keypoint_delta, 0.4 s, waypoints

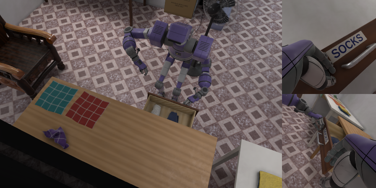R 39 1321 1020, 12 99 -12, 69 -17 -70, 36, tips 15 21 124, 24 72 125, 6 72 125, -10 40 66. L 401 1475 772, -60 67 -44, 54 74 40, 5, tips 15 -36 124, 24 -57 125, 6 -55 125, -10 -40 66. Base. Camera 2184, 1 86 52, 100 -1 0

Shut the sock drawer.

R500500500t500499500i500500500m500500500r500500500 L483500461503504502498497498t500500500i501500500m500498501r500500500 B500500500
